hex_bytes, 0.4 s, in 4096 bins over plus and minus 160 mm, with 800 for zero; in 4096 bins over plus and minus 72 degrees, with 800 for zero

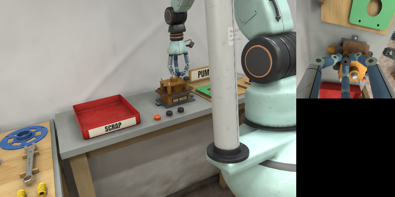R 113 296 999, 0 100 -1, 9 -1 -100, 19, tips 0 -18 146, 15 9 146, -15 9 146. Base. Camera 408, -3 38 92, 100 9 0

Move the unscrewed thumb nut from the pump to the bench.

7FD8007E1800804756F77800800800800800800800800800800800800
